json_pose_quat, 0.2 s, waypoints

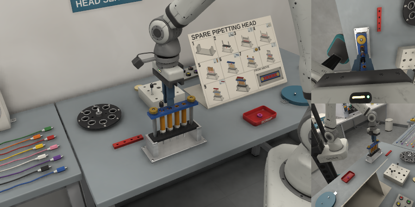R 468 -136 185, 0 0 -100, 69 -73 0, 13. Base. Camera 234 622 665, 29 -80 -52, -95 -31 -6
{"arm": {"position": [0.468, -0.136, 0.185], "rotation": [0.001, 0.929, 0.370, 0.001], "gripper": 0.013}, "base": [0.000, 0.000, 0.000]}

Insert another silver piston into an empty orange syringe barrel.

{"arm": {"position": [0.468, -0.136, 0.178], "rotation": [-0.001, 0.929, 0.370, 0.000], "gripper": 0.009}}
